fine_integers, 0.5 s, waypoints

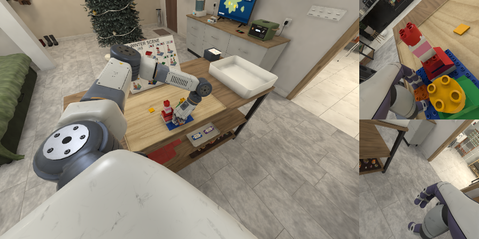R 467 -431 989, 0 0 -100, 99 17 0, 38, tips 15 20 125, 24 73 126, 6 74 125, -10 40 66, -21 39 60. L 430 306 837, 1 0 -100, 93 -36 1, 25, tips 14 -27 124, 22 -66 125, 6 -67 125, -10 -43 56, -22 -42 51. Base. Head 40 52. Camera 108 48 1364, 48 40 -78, 64 -77 0
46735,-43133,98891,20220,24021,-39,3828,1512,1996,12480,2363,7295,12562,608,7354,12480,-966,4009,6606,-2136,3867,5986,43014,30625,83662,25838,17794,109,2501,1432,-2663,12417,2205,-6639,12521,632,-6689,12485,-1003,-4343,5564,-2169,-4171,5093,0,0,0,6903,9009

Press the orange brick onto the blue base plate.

46740,-43148,98905,20218,24017,-33,3855,1528,2000,12483,2361,7291,12564,609,7349,12484,-972,4014,6608,-2115,3862,5991,43013,30605,81086,25854,17791,69,974,2030,-6753,10416,2019,-4353,11646,543,-4742,11648,-1017,-4374,5538,-2127,-4170,5095,7,-3,0,6899,9009
